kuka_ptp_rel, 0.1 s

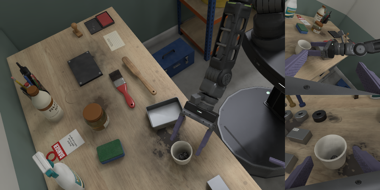R joints -36 42 -15 107 23 -14 150, 652 77 72, 73 33 -60, 42 -91 0, 90. L joints -75 -62 -74 111 -12 58 131, 470 258 248, 43 -86 -28, -79 -50 36, 110. Torso joints 572. Camera 832 351 920, -15 -53 -83, -86 48 -15

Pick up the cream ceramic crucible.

R: PTP_REL {A1 0.84, A2 2.59, A3 0.47, A4 -2.94, A5 0.01, A6 0.30, A7 -0.08}
